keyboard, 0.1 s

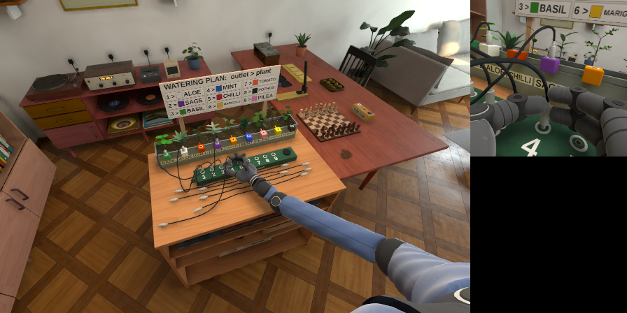R -29 838 768, -62 7 78, 77 -11 63, 1, tips 0 -13 159, 15 8 160, -15 12 162. Base. Camera 920, 0 73 69, 100 0 0

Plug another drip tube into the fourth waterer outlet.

> f2 x1
